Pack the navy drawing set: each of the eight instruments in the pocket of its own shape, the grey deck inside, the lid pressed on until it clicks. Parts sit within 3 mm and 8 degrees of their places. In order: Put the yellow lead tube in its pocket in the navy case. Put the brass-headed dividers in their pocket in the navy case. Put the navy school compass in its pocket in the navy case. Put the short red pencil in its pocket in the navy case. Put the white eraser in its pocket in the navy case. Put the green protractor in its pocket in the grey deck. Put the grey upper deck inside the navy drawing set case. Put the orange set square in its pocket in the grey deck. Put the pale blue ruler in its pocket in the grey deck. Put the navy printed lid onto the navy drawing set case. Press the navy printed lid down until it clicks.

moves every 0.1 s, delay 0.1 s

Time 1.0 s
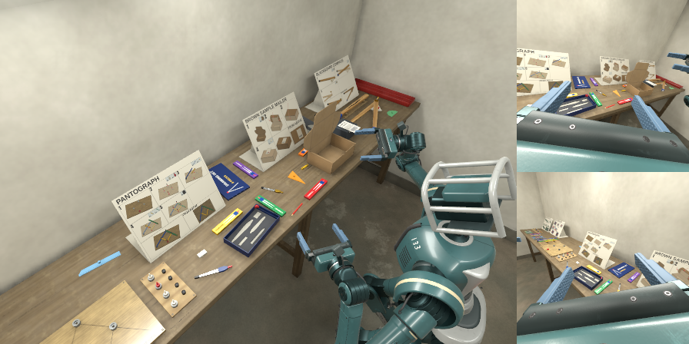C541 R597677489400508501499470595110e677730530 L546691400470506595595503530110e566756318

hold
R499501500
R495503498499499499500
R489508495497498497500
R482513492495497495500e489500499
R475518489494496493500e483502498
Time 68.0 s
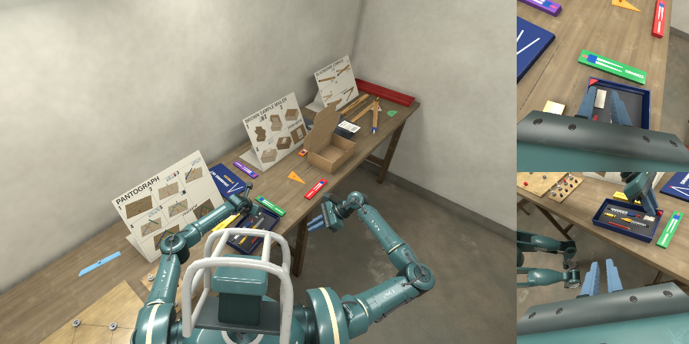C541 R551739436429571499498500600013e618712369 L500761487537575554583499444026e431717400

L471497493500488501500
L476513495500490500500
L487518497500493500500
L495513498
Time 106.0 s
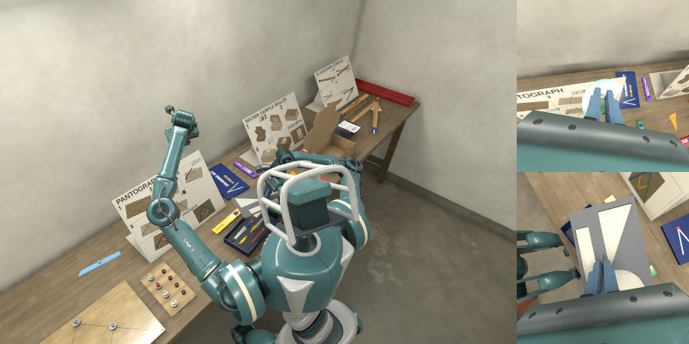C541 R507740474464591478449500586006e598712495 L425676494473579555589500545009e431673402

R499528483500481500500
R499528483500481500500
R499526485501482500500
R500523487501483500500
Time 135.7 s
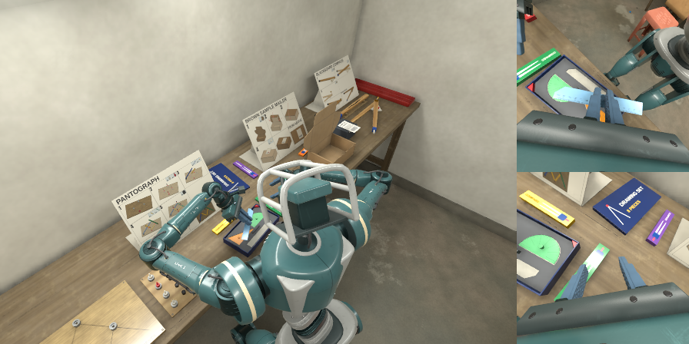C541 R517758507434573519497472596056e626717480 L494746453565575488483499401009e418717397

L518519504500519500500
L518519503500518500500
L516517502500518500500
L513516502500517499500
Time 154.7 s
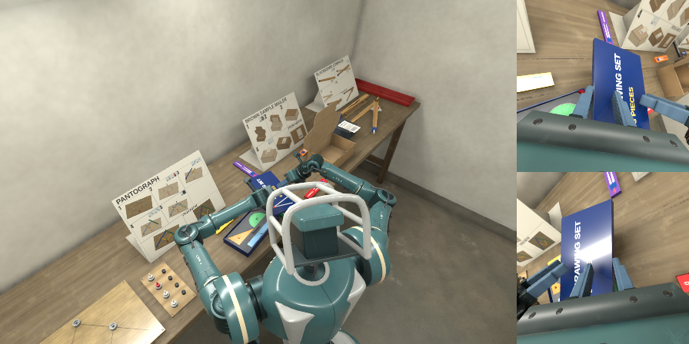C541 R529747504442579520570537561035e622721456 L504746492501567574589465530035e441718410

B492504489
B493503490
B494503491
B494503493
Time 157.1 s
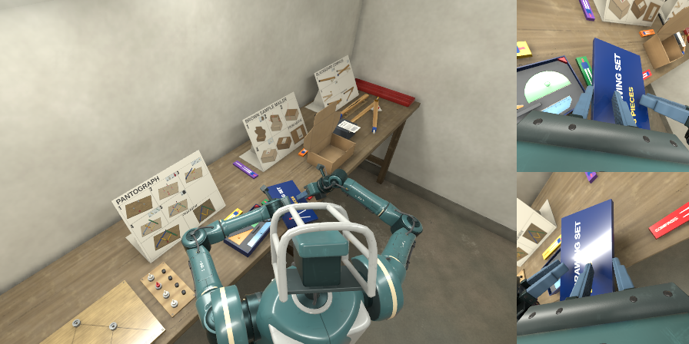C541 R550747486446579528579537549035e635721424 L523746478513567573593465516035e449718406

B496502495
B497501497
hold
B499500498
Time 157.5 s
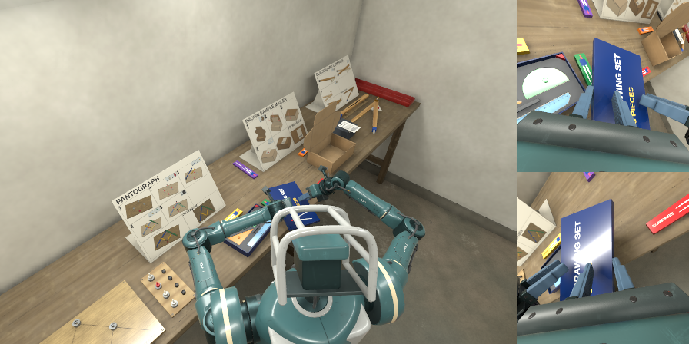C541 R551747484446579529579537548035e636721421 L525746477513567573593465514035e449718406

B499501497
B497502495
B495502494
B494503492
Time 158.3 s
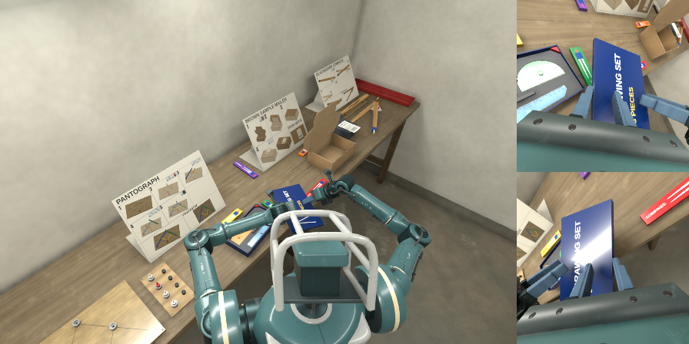C541 R556747479447579531581537545035e638721413 L529746473516567573593465511035e451718405

B491505487
B491505488
B491505488
B492504489
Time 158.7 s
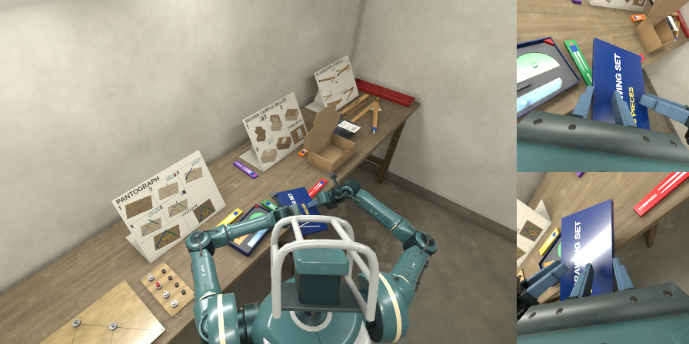C541 R560747474448579533583537542035e639721405 L533746468519567572594465507035e452718403

B492503490
B493503491
B494503492
B496503494
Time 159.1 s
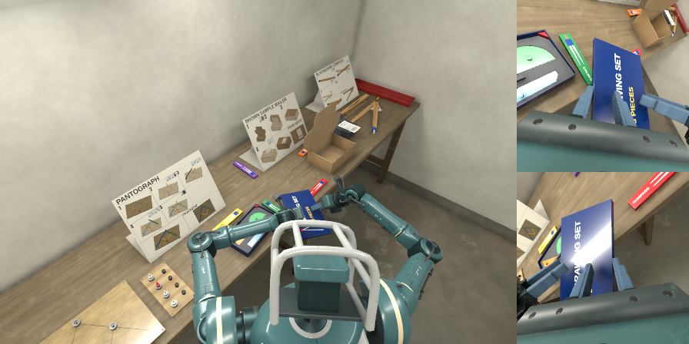C541 R564747469449579535584537540035e641721398 L537746465521567571594465504035e454718402

B497502496
B498501497
hold
B498501496
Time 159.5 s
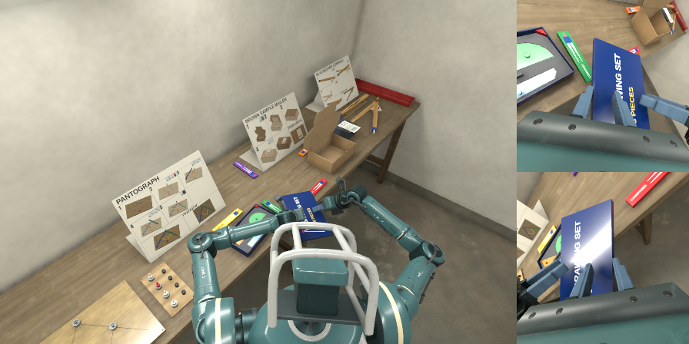C541 R565747468450579535585537539035e641721395 L538746464522567571594465503035e454718402

B495502493
B493503491
B493504491
B495503493
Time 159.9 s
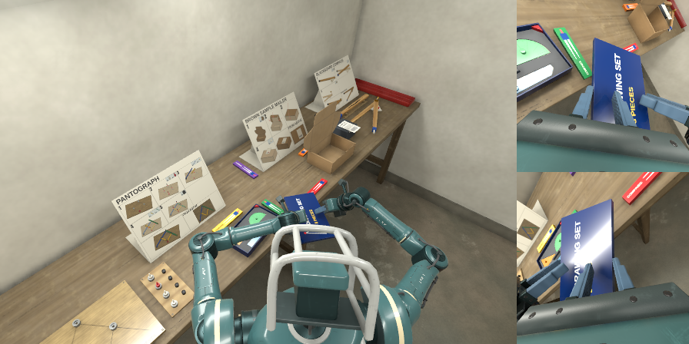C541 R567747465450579536585537537035e642721391 L540746461523567571594465501035e455718401

hold
hold
hold
hold
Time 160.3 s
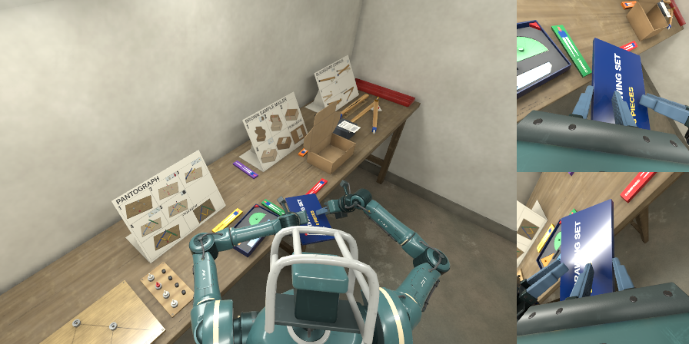C541 R568747464451579537586537536035e642721388 L541746460524567570594465501035e456718401

hold
R492491497500502501500 L497491501501503499500
R485483495500505501500 L490483501501506499500
R473479493500507501500 L479479500500508499500
R465482492499508501500 L470480500500509499500
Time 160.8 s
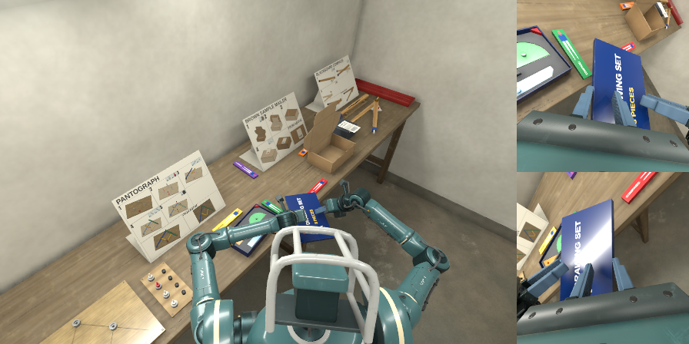C541 R567745463452579538587537534035e641720389 L539744461526566570594465498035e452716400

R461487491499510501500 L466485501500512498500
R460492489500512500500 L466491502500514498500
R457495488500513500500 L463495502500515499500
R453497488500514501500 L460497501500516499500
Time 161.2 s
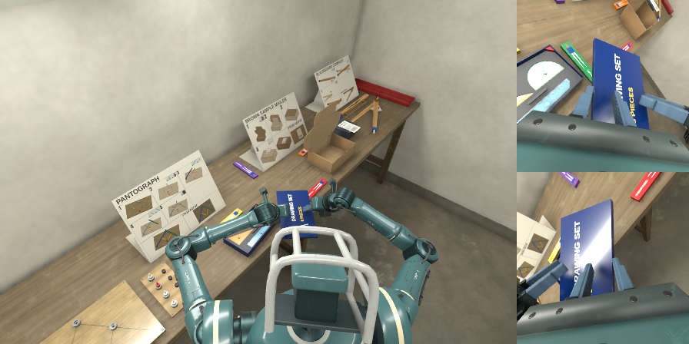C541 R551739460459579545591536519035e634718397 L524737461537566565592465483035e436714394

R450499488500514501500 L458499500501516499500e463500473
R449501487500514501500 L458501500501515499500
R451503487500514501500 L460502501500515498500
R453506488501514501500 L463505501500516498500
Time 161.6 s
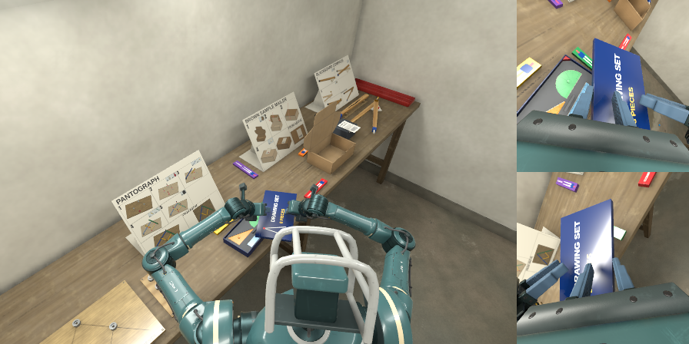C541 R535738456468579552593536502035e617716406 L507737462548566557587465466035e421715384

R455511489501514501500 L465511501500515499500
R456517490500513501500 L466517500500514499500
R459526491500512501500 L469525500500514499500
R464532491501512501500 L474532500500514499500
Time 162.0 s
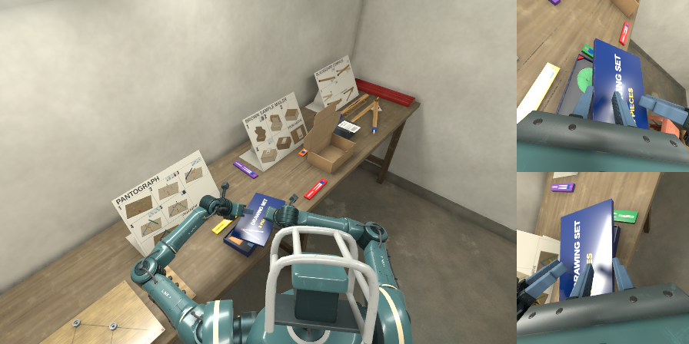C541 R514743451481579558591536480035e596717412 L488741463560566544577465447035e415719377

R471532492501512501500 L482532501500513499500
R478527494500510501500 L488527501500511499500
R486521497500506501500 L493521500500507499500
R492516499 L497516499
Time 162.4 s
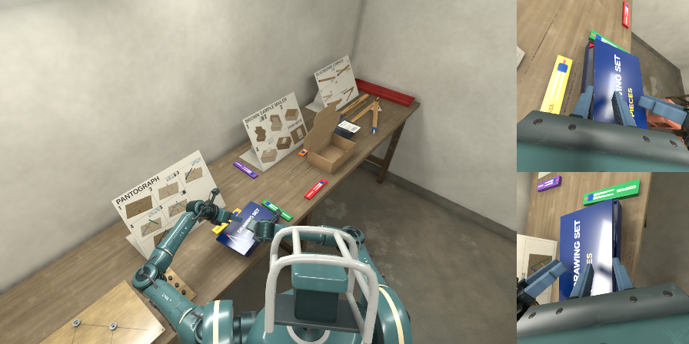C541 R502756447491579561586537465034e580723411 L479754464568566533567465434034e416725376

R497509500 L497508499500501500500
hold
hold
L500500500
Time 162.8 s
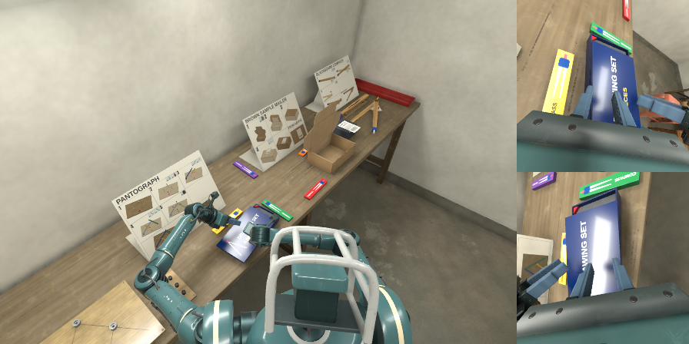C541 R499760447492579561585537463034e578725411 L478759464569566531564464432034e416727376

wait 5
R505502499503499501500 L500500501502499501500
R510505498505499502500 L499501501504498502500
R511507499505499502500 L499504501505498502500
R508508500504499501500 L499506501504499501500
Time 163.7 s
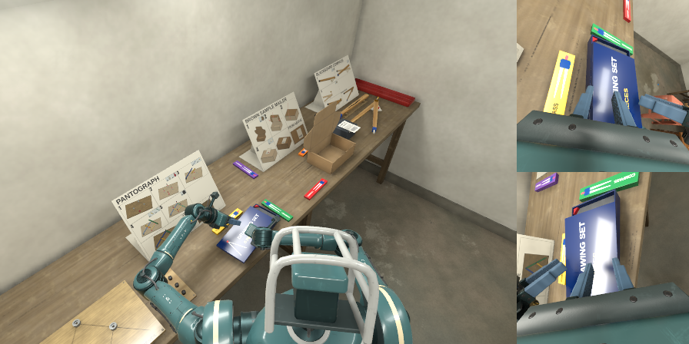C541 R502761447490576564585540466034e581726411 L477759464567566534566467432034e416727375

R504509500 L500508500
R500509501 L501508500501500500500
R497506502 L503506499
R496502503 L504503497
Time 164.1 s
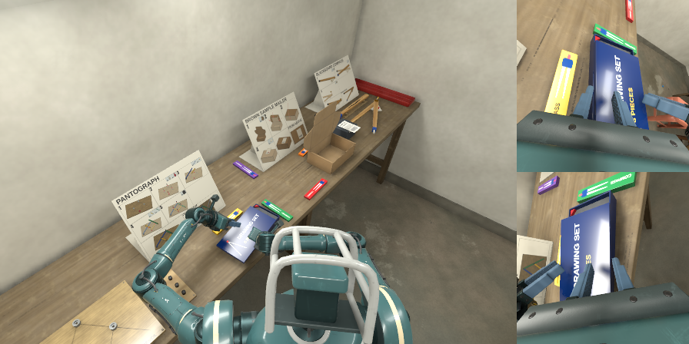C541 R503765447489574566585542468034e584729410 L477762464566565537567471432034e415728373

R495499503 L505501497
R495499503 L504500497
R496499502500499501500
hold
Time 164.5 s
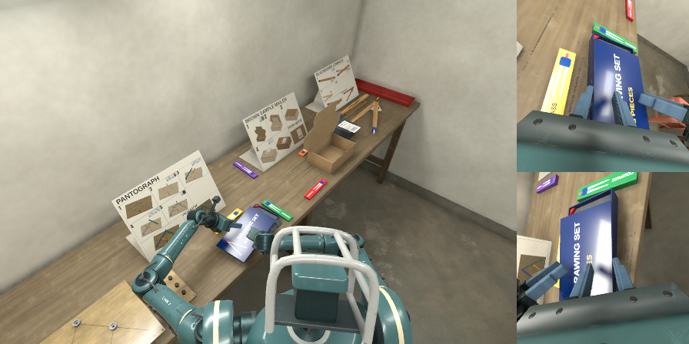C541 R502766448489574566585541467035e582729410 L478762464566565538567471432035e415729373

L504501497
hold
R497498502 L504500498
R496494502499500500500 L503497498497501498500
R495489501497501500500 L503494499495502498500
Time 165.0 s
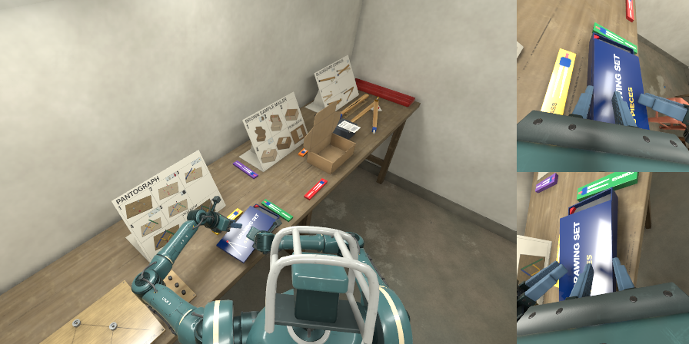C541 R502766448489575566585541467035e582729410 L478762464566565538568472432035e415729373

R494487501496501500500 L502492499494503497500
R494489501497501500500 L502493500495503497500
R494493501498500500500 L502496499
R496496501
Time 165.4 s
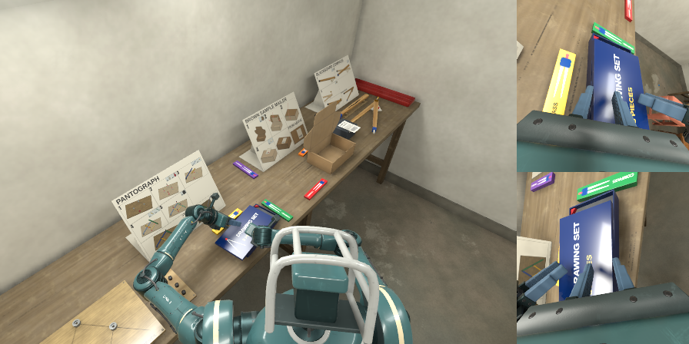C541 R501762448492579561585537463035e579726411 L477760464568566533566466433035e416727375

hold
L505499498
hold
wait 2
R503499510501500500500 L510501507499502498500
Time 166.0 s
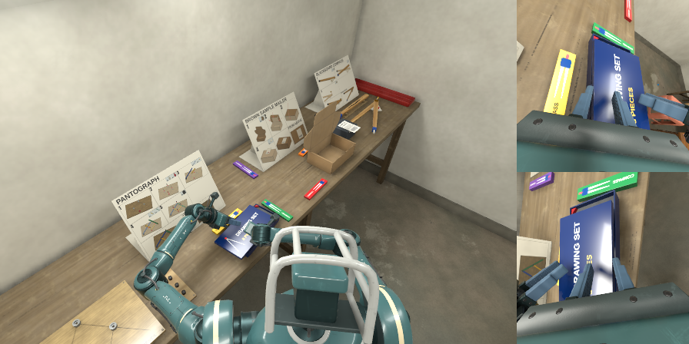C541 R501761448493579560585536463035e578725411 L477759464568566533566466433035e416727375

R508499519502500499500 L515502516499502496500
R510499522502500498500 L517501519499501496500
R508500519 L515501516500501496500
R504504512501499500500 L511505509
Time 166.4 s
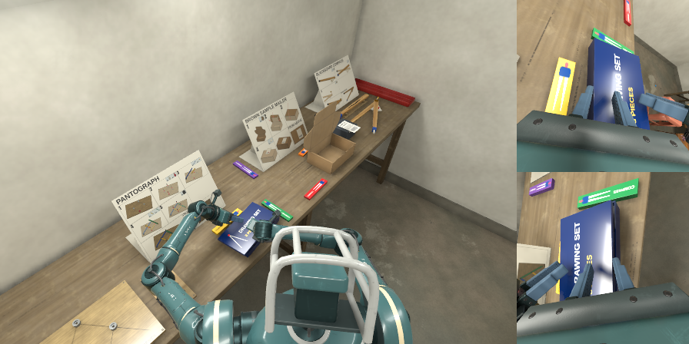C541 R504761453496579561586534462035e580724411 L481760470570564532564463433035e421728380

R501508505 L508510502
R499506502 L506507499
hold
R499500503 L506500500
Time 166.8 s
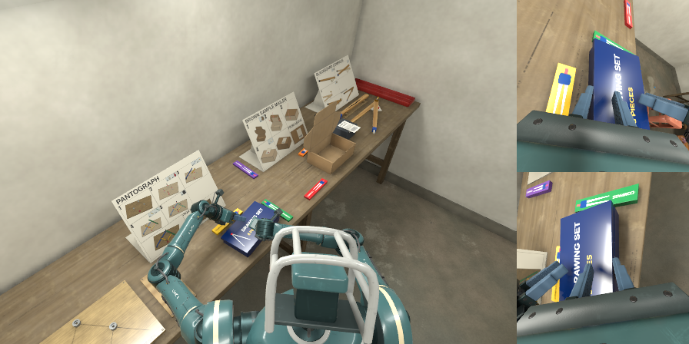C541 R506764456496579561587533463035e581725411 L483763473571563532563463432035e424730382

R500500505 L507500501
R499501504499500502500 L506501501498501500500
R498502502 L505502499497501500500
R500501500499499502500 L507502497
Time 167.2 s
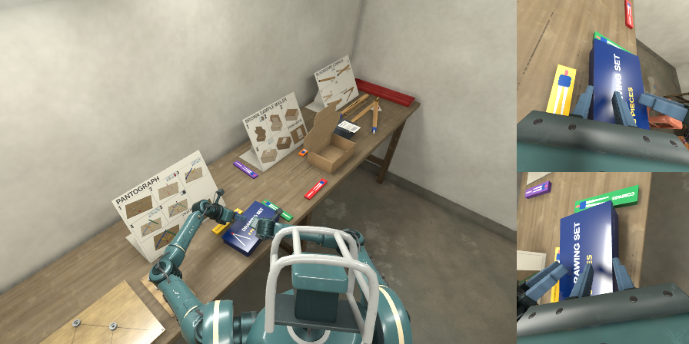C541 R507764457496579561586533462035e582725411 L483763473570564532564463432035e425730383

R502500498500499502500 L509500495
R501500499 L508500495
R499502500502500502500 L506500497500501500500
R498503501502500503500 L505501497500502501500
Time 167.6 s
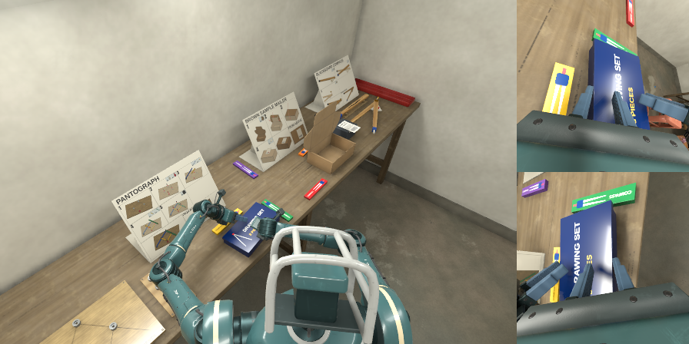C541 R508765456495580560586534462035e583726411 L484764473570564531564463433035e425730383

R498504501502499503500 L505502497501502501500
hold
hold
L505500498499501499500
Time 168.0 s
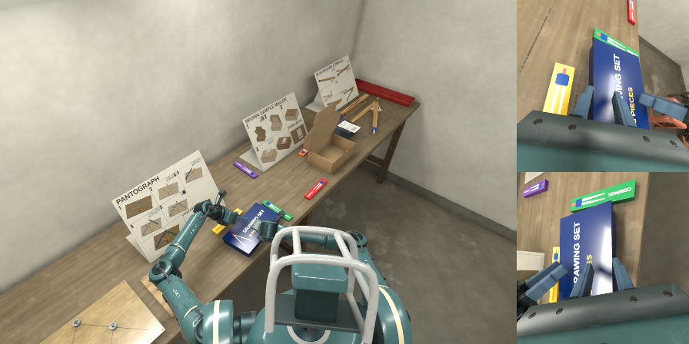C541 R508766456493579561585536463035e585727411 L484765473568565532565466432035e425730383

hold
hold
R501498498 L501498500
R505496496e508496501 L497496503
R504490497 L497489503499501500500
